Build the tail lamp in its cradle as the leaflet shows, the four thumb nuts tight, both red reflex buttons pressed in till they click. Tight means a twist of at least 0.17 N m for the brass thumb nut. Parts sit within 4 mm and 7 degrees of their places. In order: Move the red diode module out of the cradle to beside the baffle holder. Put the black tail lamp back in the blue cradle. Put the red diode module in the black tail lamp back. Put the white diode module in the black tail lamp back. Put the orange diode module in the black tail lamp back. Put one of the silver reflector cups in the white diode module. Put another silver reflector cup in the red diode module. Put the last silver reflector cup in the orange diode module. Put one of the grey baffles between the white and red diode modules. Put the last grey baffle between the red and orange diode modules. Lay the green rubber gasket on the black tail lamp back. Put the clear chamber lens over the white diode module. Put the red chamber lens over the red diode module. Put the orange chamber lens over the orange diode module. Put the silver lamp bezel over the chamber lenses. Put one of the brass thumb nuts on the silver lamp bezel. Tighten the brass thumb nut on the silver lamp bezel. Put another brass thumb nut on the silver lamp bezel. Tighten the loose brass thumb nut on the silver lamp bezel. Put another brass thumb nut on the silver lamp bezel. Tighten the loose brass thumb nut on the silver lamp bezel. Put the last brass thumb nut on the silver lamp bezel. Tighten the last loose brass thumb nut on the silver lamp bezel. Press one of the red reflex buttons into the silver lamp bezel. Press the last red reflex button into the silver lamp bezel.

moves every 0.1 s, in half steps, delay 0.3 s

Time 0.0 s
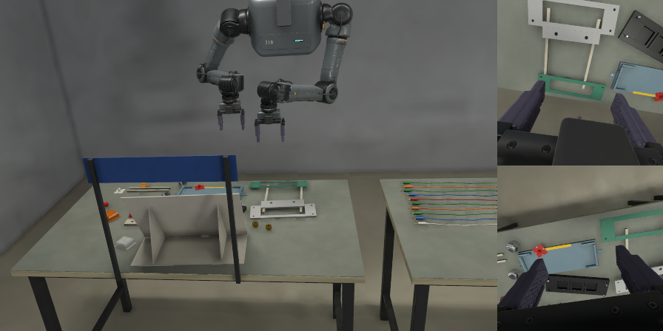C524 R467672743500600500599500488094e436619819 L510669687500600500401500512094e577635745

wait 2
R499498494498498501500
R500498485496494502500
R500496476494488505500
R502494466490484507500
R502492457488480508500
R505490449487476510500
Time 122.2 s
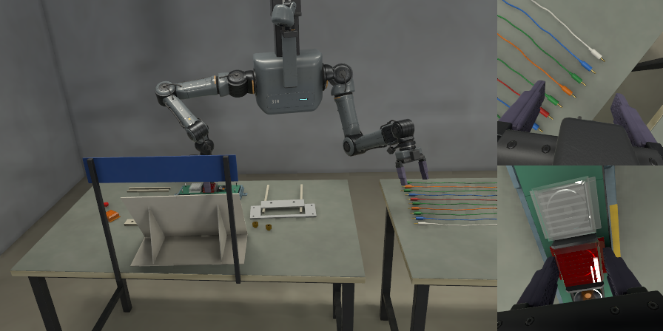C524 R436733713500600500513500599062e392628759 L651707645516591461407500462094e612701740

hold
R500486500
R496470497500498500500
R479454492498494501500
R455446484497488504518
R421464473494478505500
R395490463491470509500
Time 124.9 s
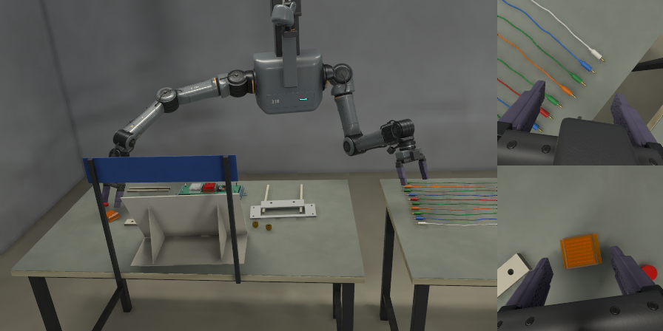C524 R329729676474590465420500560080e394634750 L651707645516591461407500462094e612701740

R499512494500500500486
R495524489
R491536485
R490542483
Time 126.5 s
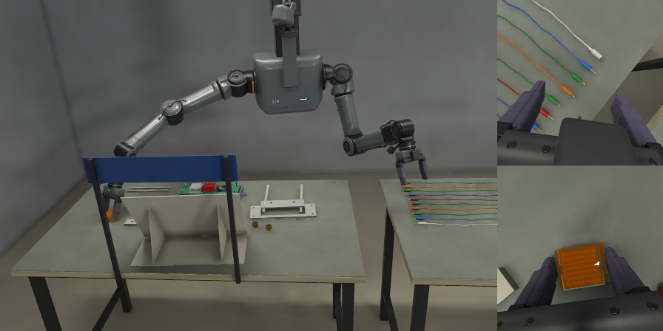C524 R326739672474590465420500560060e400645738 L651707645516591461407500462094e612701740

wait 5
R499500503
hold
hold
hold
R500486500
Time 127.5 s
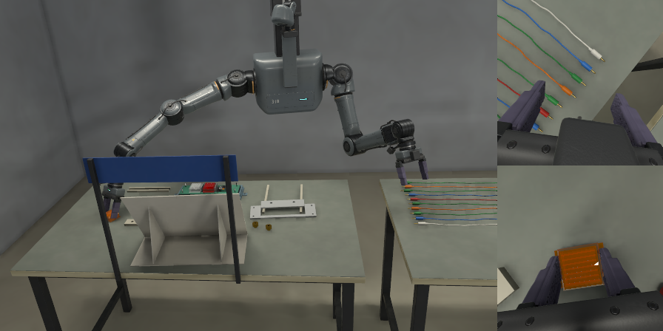C524 R326739672474590465420500560053e400644738 L651707645516591461407500462094e612701740

R502466499
R508434503502496499500
R524416509506488499500
R563430521513470499500
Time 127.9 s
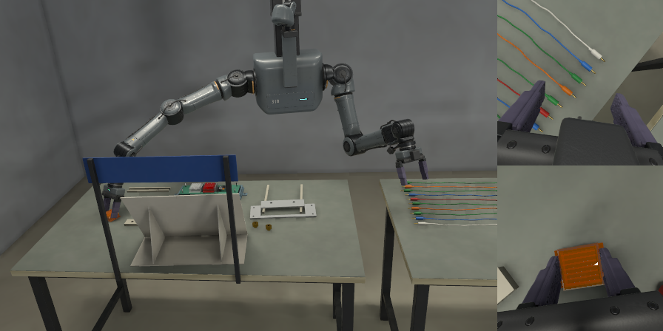C524 R326737672474590465420500560053e398641740 L652707645516591461407500462094e612701740

R605458531517452499500
R626482538519444498500
R631498540518440496500
R631502540517438494500
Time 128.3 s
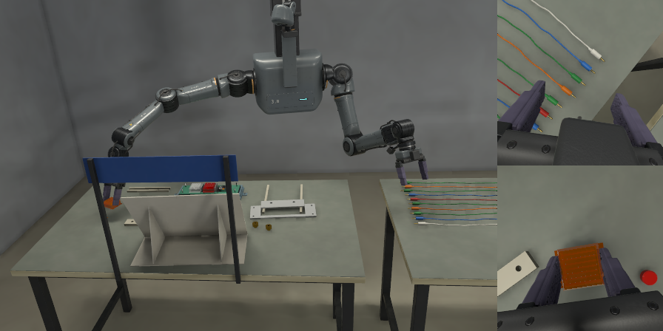C524 R336722675479592467411496546053e392628756 L651707645516591461407500462094e612701740

R630502538514438493500e499486540 Le499500498
R631502540512438492500e499492536
R632502542510436493500
R630504543507436492500
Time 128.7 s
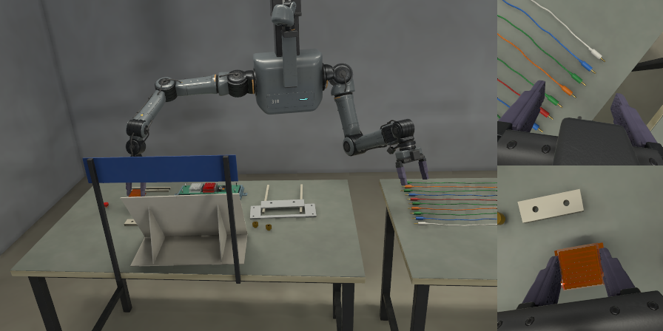C524 R364721684494596473400495502053e391622767 L651707645516591461407500462094e612701740

R631502540504436489500
R631500540501438488500
R631500540499438487500
R632502542496436486500
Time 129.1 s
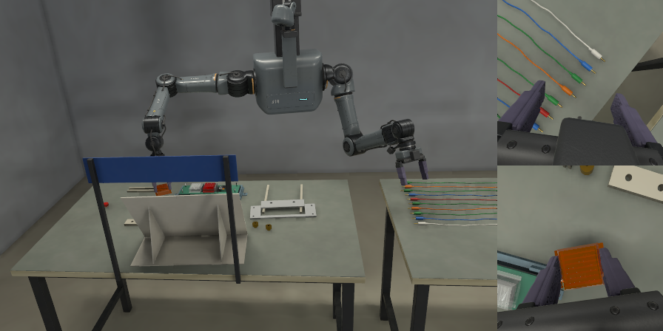C524 R393721692510597480410500455053e391620773 L651707645516591461407500462094e612701740

R632500542493436486500e502506499
R631498540492438484500e498512496
R629500539490440483500
R616506536489448485500
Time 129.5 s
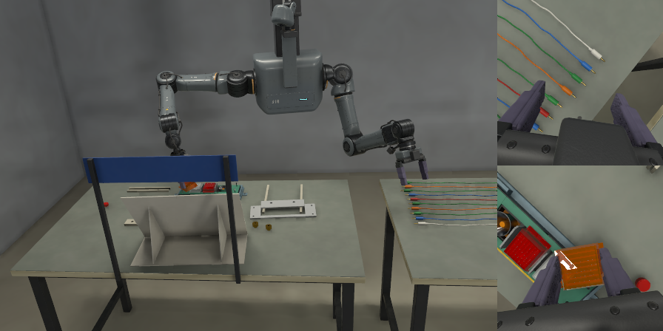C524 R422721701526596487441505419053e392619775 L651707645516591461407500462094e612701740

R598514531490456487500
R558524519493474490500
R519528507
R500520500
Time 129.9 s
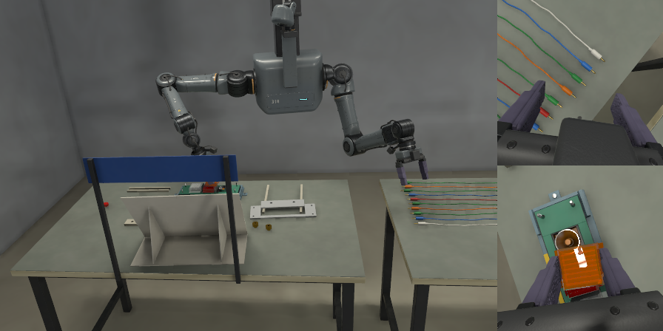C524 R449721709541591494481502402053e391621771 L651707645516591461407500462094e612701740

hold
hold
hold
R500502500
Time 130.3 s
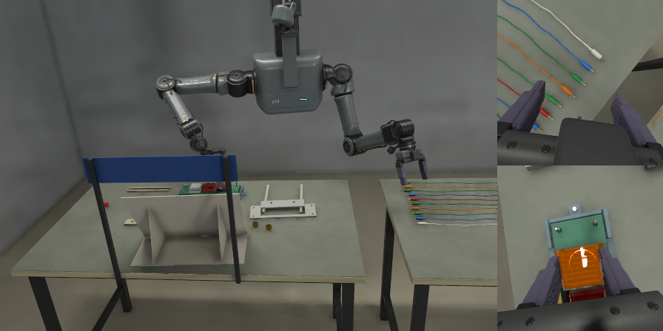C524 R454726711544590495488500401053e391623768 L651707645516591461407500462094e612701740

R502504499
R503508501
R500510500
R500510500
R500510500
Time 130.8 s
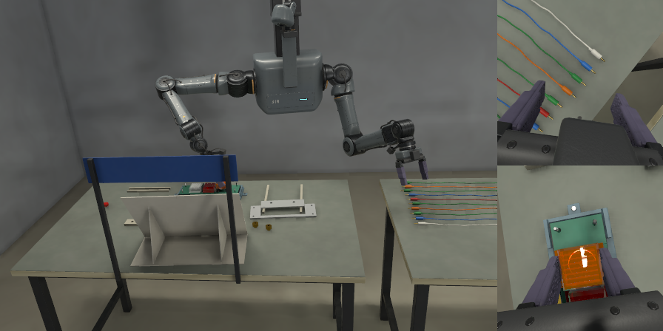C524 R454727711544590495488500401053e391623768 L651707645516591461407500462094e612701740

R500510500
R500510500
R500510500
R500510500
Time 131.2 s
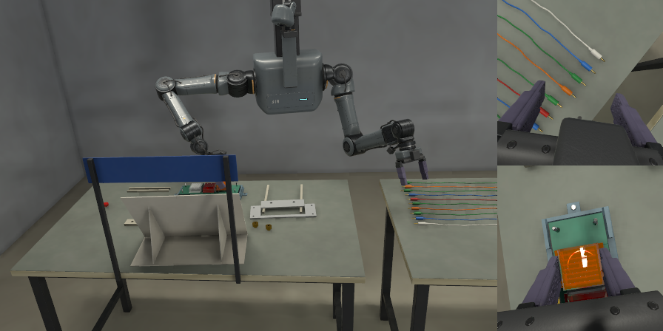C524 R454729711544590495488500401053e391624767 L651707645516591461407500462094e612701740

R500506500500500500514
R500502500500500500509
hold
hold
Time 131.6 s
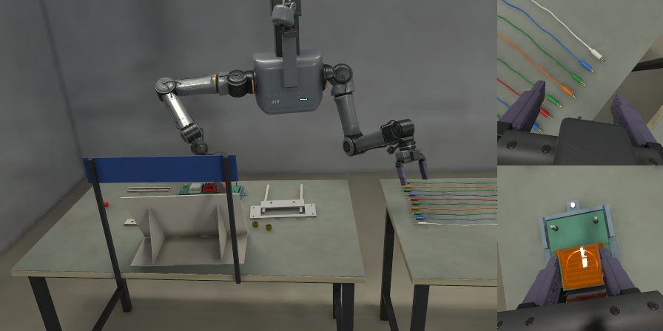C524 R454731711544590495488500401053e391625766 L651707645516591461407500462094e612701740

hold
hold
hold
hold
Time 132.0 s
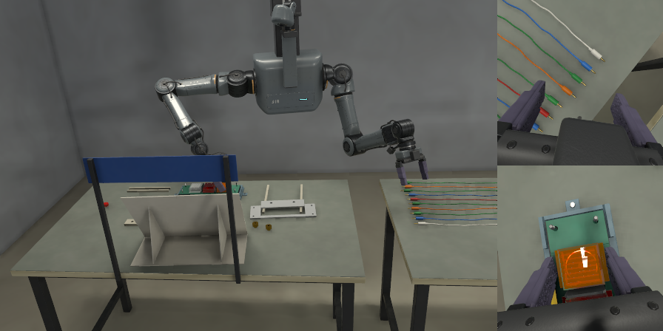C524 R454731711544590495488500401062e391625766 L651707645516591461407500462094e612701740

hold
R500486500
R504468498501500502532
R525456484502498504500
R552454469502498508500
R584472452503498512500
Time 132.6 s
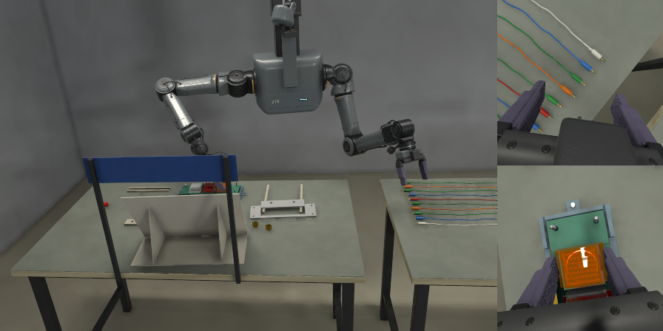C524 R454729711544590495488500401062e391624767 L651707645516591461407500462094e612701740

R603492441504496514500
R611500435504496514500e549556345
R611500435505496515500
R610500438505496515500
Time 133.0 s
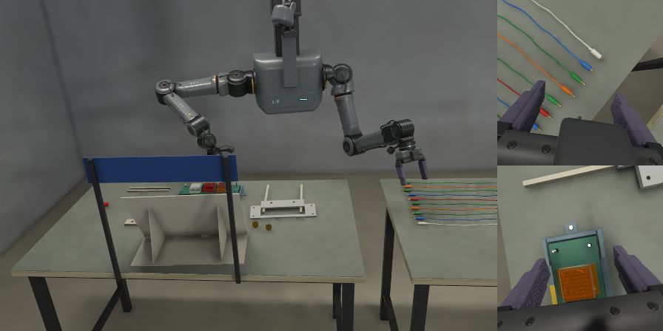C524 R468722703538593497489502401094e394632749 L651707645516591461407500462094e612701740

R611502439505496515500
R613500439505498515500e621510366
R614500438505498515500e634478376
R612500437505496515500e643454391
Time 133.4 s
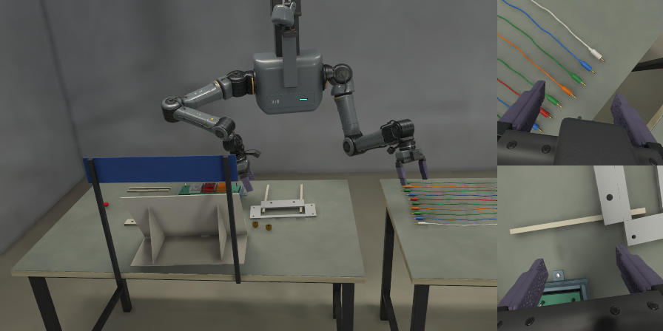C524 R492722688527596502492505400094e413641715 L651707645516591461407500462094e612701740

R610500438505496515500e653448411
R608500439505496515500e662448431
R609500440504496514500e664450454
R601498442504496514500e661468476
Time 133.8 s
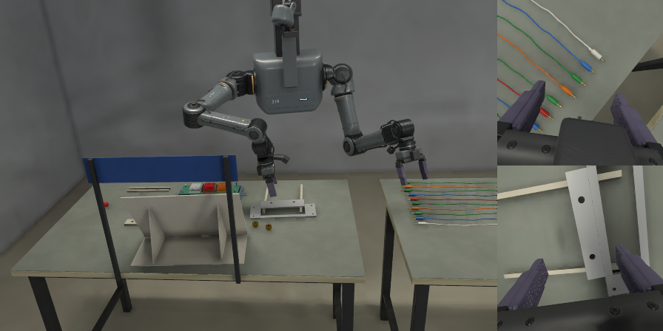C524 R517722674515599507493508401094e444633690 L651707645516591461407500462094e612701740

R591498449503496512500e649486492
R565500465503498507500e610490504
R539500480502498504500e570486507
R516500488499500503500
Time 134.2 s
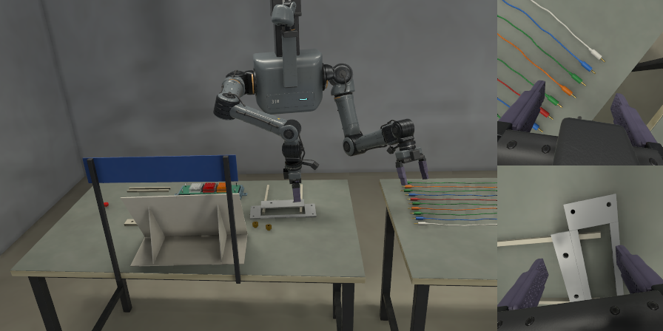C524 R539722661504599512495512401094e480626684 L651707645516591461407500462094e612701740

hold
hold
hold
R500496500 L500494500
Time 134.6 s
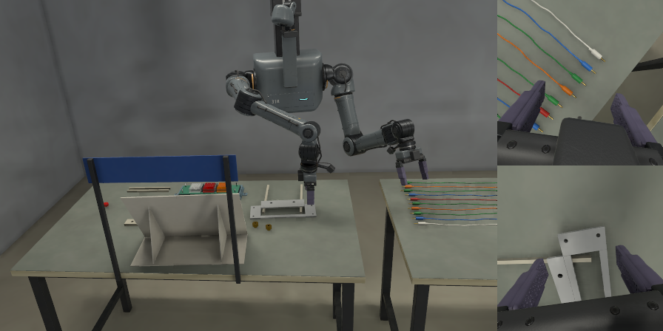C524 R547722656501599513495513401094e490624685 L651707645516591461407500462094e612701740

R500482500e500480500 L500482500e503482501
R500466500e500464500 L500466500e501464502
R500460500e500458500 L502460499e499456503
R500466500e500466500 L500466500e501464502
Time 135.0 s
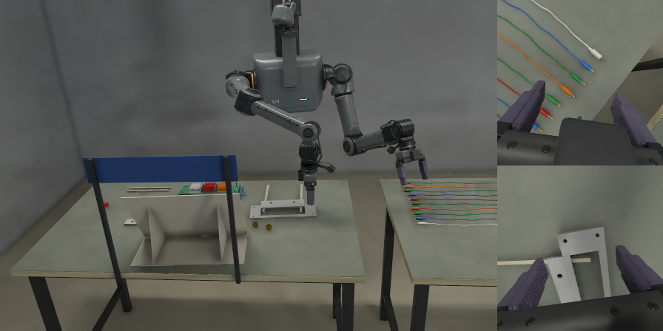C524 R547721656501599513495513401094e489622685 L651706645516591461407500462094e612699740

R500478500e500478500 L500478500e501478502
hold
L500500500
hold
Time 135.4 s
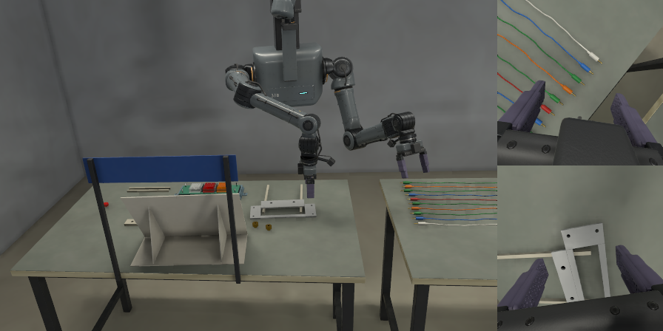C524 R547713656501599513495513401094e490615685 L651698645516591461407500462094e612692740

hold
R500500500
R500506500
R498520501
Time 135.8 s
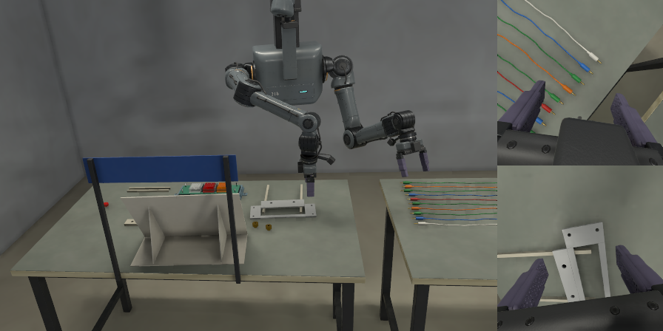C524 R547713656501599513495513401094e490615685 L651698645516591461407500462094e612692740

R498538501
R497560499
R499566498
R499550498
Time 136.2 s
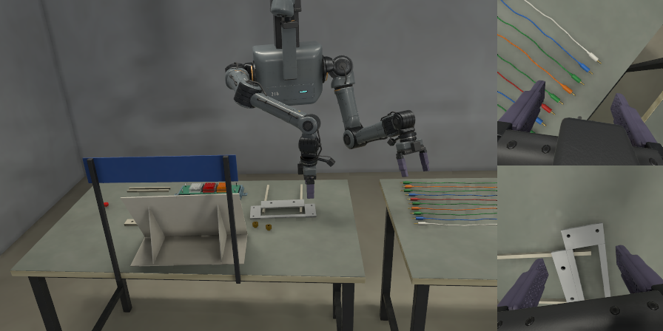C524 R547717656501599513495513401094e490618685 L651698645516591461407500462094e612692740

R499528498
hold
R500502500
hold
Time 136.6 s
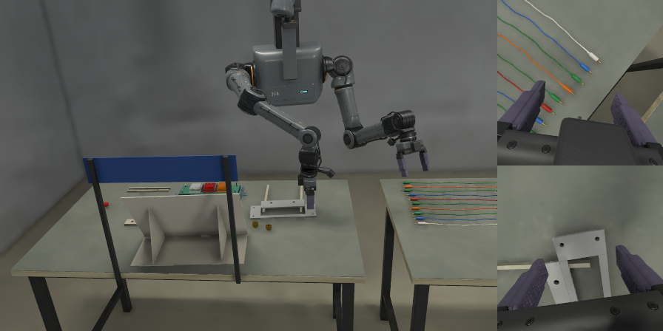C524 R547728656501599513495513401094e493625686 L651698645516591461407500462094e612692740

hold
R501510502
R500524504
R501538506
R502546508
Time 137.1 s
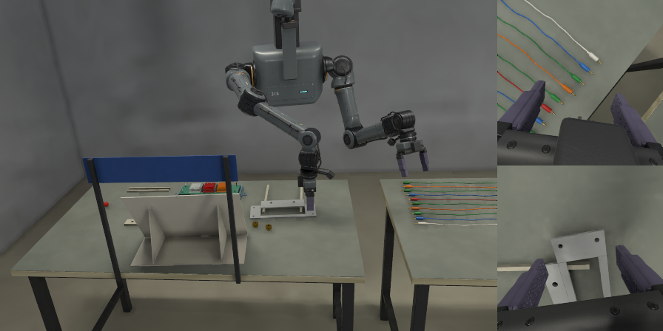C524 R547730656501599513495513401094e493625686 L651698645516591461407500462094e612692740

R501538506
R502524504
R500512500
hold
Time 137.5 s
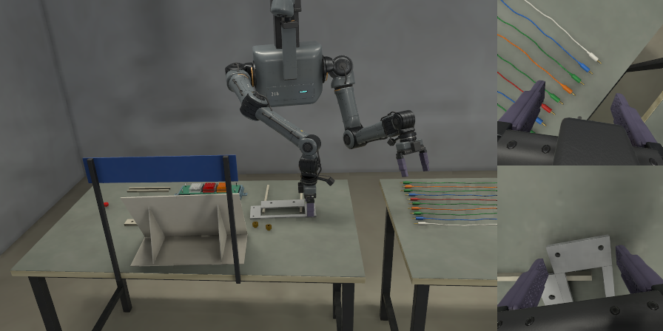C524 R547738658501599513495513401094e496631688 L651698645516591461407500462094e612692740

hold
R500498500500498500482
hold
hold
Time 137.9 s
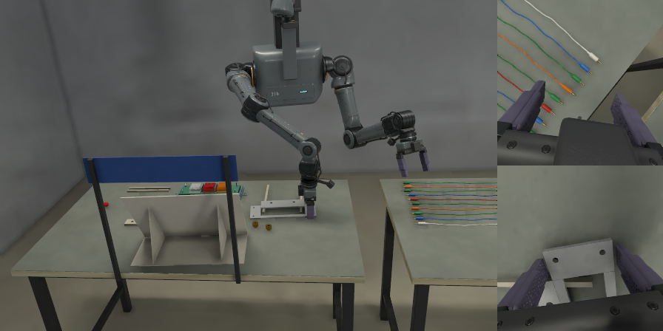C524 R547740658501599513495513401094e496632688 L651698645516591461407500462094e612692740

hold
hold
hold
hold
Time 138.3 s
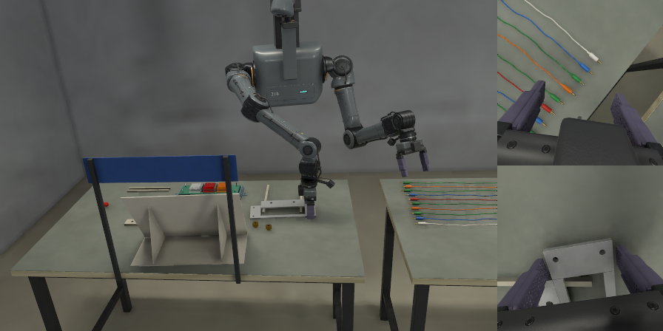C524 R547740658501599513496513401086e496632688 L651698645516591461407500462094e612692740

hold
R500486500
R498468501
R490438502
R479418512
R444432531499502503500
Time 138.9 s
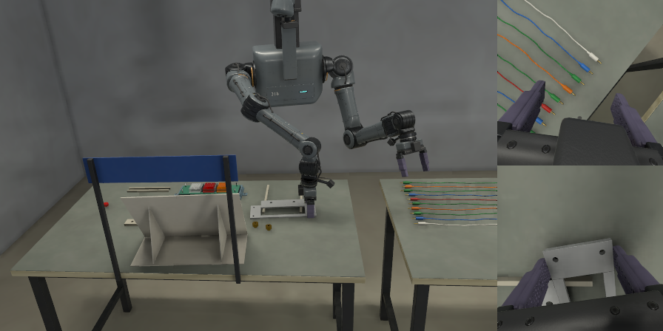C524 R547738658501599513496513401086e494630687 L651698645516591461407500462094e612692740

R412460552498502501500
R397482563498502501500
R392496566496502502500
R394500565496502502500
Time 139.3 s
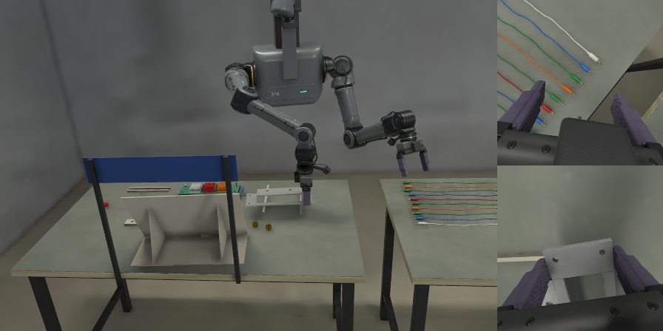C524 R538723663501599511495511401086e475619684 L652698645516591461407500462094e612692740

R394500565496504502500
R392500566496502502500
R392502566496502502500e395488545
R394500565496502502500e398486552
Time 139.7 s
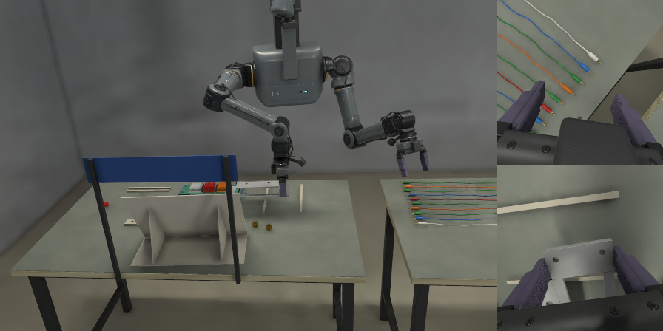C524 R515722677501600507493507400086e449617688 L652698645516591461407500462094e612692740

R393500563496502502500
R394500565496502502500
R397500563496502502500e395508593
R404500558498504501500e404516607
